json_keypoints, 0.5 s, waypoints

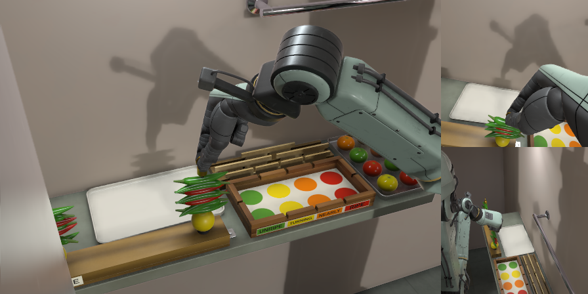R 487 154 878, 29 25 -92, 63 -78 -2, 0, tips 20 49 149, 22 62 150, 8 54 78, -13 51 69. Camera 167 623 1296, 43 -70 -57, -85 -53 1
{"arm": {"points": [452.5, 123.9, 989.2, 480.5, 161.9, 878.5, 493.2, 146.4, 878.1], "thumb": [19.8, 48.8, 148.6], "index": [22.4, 61.8, 150.1], "middle": [7.9, 53.9, 77.6], "ring": [-13.3, 51.1, 69.1]}}

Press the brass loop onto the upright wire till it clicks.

{"arm": {"points": [453.0, 124.8, 969.9, 480.1, 162.6, 858.8, 492.9, 146.8, 858.4], "thumb": [20.5, 60.8, 144.6], "index": [24.6, 48.3, 145.0], "middle": [7.9, 53.9, 76.6], "ring": [-13.3, 51.1, 68.1]}}
